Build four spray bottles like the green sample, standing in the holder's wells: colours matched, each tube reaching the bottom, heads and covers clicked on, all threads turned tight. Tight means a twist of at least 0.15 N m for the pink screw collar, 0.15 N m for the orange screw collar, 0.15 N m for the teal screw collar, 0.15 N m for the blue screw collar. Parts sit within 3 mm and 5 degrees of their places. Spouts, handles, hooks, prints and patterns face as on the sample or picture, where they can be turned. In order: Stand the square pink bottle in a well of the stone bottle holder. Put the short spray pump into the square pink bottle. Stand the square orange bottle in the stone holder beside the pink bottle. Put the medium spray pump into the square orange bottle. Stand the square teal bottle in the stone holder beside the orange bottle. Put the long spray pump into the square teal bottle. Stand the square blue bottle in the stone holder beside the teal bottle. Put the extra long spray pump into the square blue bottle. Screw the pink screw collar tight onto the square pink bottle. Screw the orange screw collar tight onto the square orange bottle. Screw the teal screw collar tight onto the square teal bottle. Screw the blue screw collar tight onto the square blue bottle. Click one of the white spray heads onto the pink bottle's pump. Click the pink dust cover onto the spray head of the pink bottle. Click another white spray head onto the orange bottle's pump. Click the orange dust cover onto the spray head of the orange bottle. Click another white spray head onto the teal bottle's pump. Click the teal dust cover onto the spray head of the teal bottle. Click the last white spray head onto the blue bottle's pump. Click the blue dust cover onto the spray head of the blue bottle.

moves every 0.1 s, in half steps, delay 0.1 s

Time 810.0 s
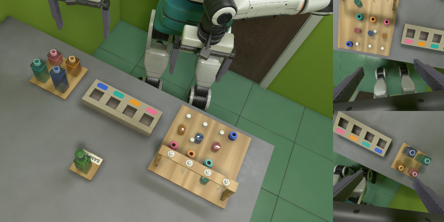C562 R458690410500600500401500513128e431631480 L543692379500600500401500513128e614629403

hold
R500494500 L500494500
R500480500e500482500 L500480500e500482500
R500464500e500464500 L500464500e500464500
R500454500e500454500 L500454500e500456500
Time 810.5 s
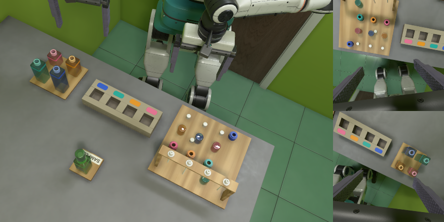C562 R458686410500600500401500513128e431629480 L543689379500600500401500513128e614627403

R500454500e502456500 L500454500e500456500
R500460500e500460500 L500462500e500460500
R500474500e498468500 L500476500e500468498
hold
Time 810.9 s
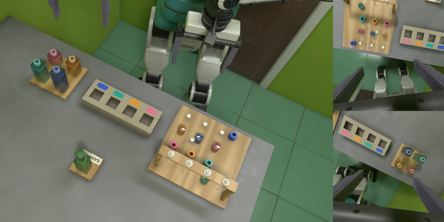C562 R458677410500600500401500513128e431619480 L543679379500600500401500513128e614617403

L500500500
hold
hold
hold
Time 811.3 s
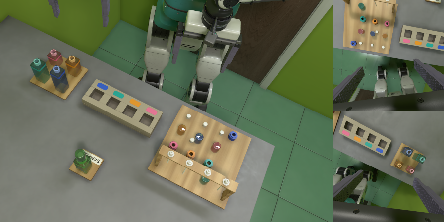C562 R458677410500600500401500513128e431618480 L543679379500600500401500513128e614616403

R500500500
R498500502500502500500
R492502503500504498500
R487502506498506498500
R481504509496510497500e491514521
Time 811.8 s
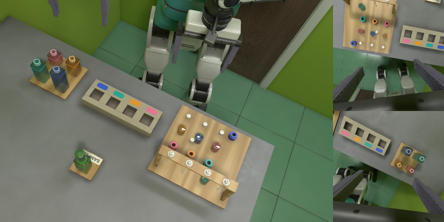C562 R457677410501600500401500515128e430618480 L543679379500600500401500513128e614616403

R476506513499512496500e491514525
R474510513499514494500e488522527
R472514514497516494500e486530528 L500500500
R472518516497516492500e484536530
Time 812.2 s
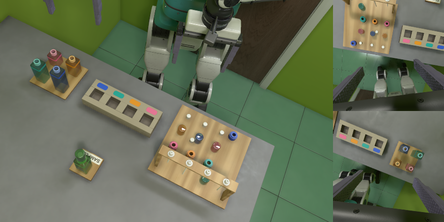C562 R452678413504600498403504523128e428622485 L543679379500600500401500513128e614616403

R475522519497516490500e484540530
R480528515499516490500e483548524
R486532512500516488500e483554520
R495538509500514486500e484560516
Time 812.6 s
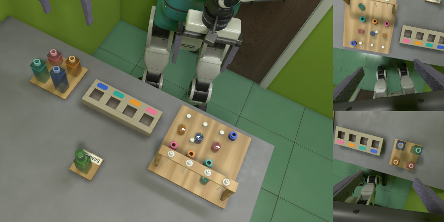C562 R447683416511599495407512535128e424632492 L543679379500600500401500513128e614616403

R503540506500512484500e485564508
R514542500500508484500e488562500
R525544493502504486500e489560490
R534544487502502486500e489564476
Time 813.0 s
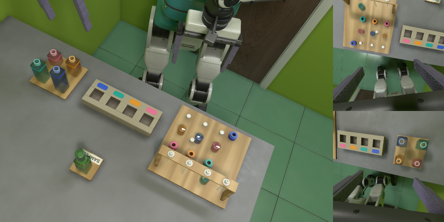C562 R448692417523597493413524543128e421646494 L543679379500600500401500513128e614616403

R543540482502498486500e493566465
R552534477504494488500e496560453 Le500498500
R558530474503490492500e499550445
R565524469501486496500e502540438
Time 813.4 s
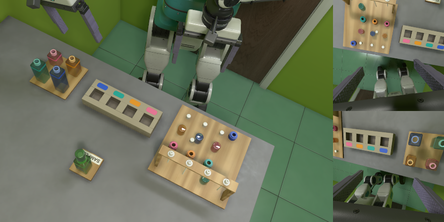C562 R457701414533594495415532543128e419660487 L543679379500600500401500513128e614616403

R569520471502484498500e508534430
R567512471502484502500e510520429
R562508472499484506500e514508429
R558504476499482510500e515498431
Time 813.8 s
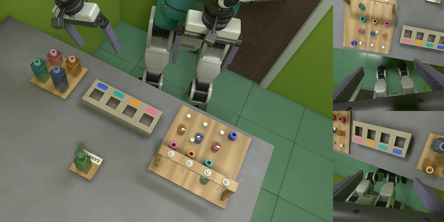C562 R473705406533594501410531532128e421668468 L543679379500600500401500513128e614616403

R553502479498482512500e517490434
R547498480498484514500e519482438
R541496481496486516500e522476440
R534494485496486518500e519472450
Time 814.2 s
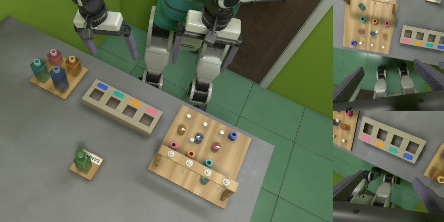C562 R483706402524597504405523521128e424665456 L543679379500600500401500513128e614616403

R526494487496488518500e520472454
R520494487496490516500e517470462
R516494488496492514500e518470470
R511494491496494514500e518474472
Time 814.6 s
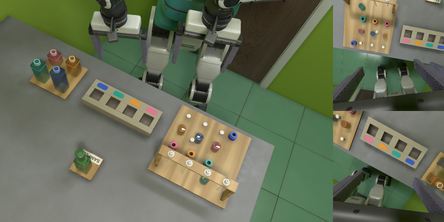C562 R490704398509600502401509510128e430657444 L543679379500600500401500513128e614616403

R507494493496494512500e515480478
R505496495497496510500e512482484
R503498496497498506500
hold
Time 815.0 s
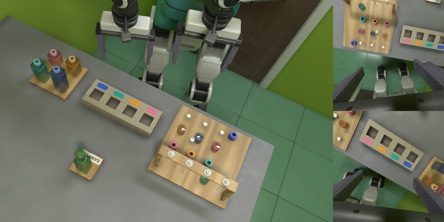C562 R491703397501600501400501507128e432654441 L543679379500600500401500513128e614615403

hold
R502500500500500500500 B500500498
B500500488
R500500500 B500500471
